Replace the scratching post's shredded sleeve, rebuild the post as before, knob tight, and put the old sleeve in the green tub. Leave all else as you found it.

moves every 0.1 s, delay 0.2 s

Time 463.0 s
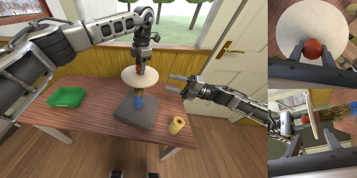C544 R540568334409500541500600500060e624555248 L508565350500600500533500406044e449520310 E503544

L499500500500445500500
L499500500500445500500
L499500500500445500500
L499500500500446500500
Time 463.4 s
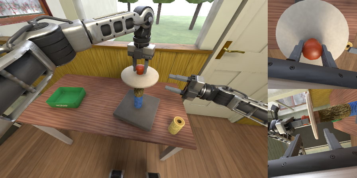C544 R540568334409500541500600500060e624555248 L508565350500600500596500471044e449519310 E503544

L500500500500446500500
L500500500500445500500
L500500500500445500500
L500500500500445500500
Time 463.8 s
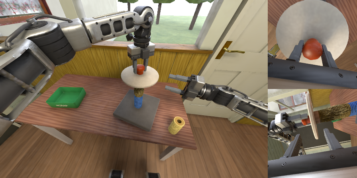C544 R540568334409500541500600500060e624555248 L508564350500600500586500551044e449519310 E503544

L500500500500445500500
L500500500500449500500
L500500500500469500500
L500500500500489500500
